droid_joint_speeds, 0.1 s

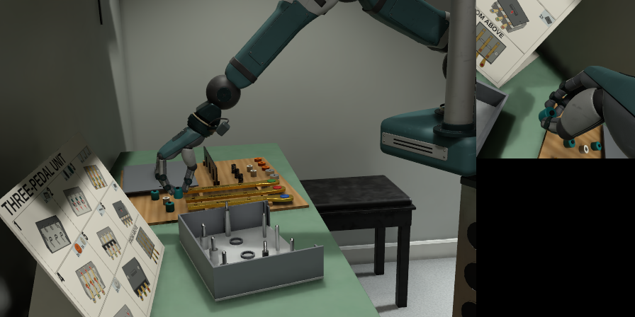R joints -66 48 87 8 0, 315 618 887, 0 0 -100, 40 92 0, 12, tips 15 32 124, 24 60 125, 5 59 125. Torso joints 640. Base. Camera -758 1020 1261, 86 -44 -27, -47 -88 -4

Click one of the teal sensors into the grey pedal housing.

[-0.31, -0.26, 0.54, -0.36, 0.01, 1.00, 0.000, 0.000, 0.000, 0.000, 0.000, 0.000, 0.000, 0.000, 0.000, 0.000, 0.000, 0.000, 0.00]
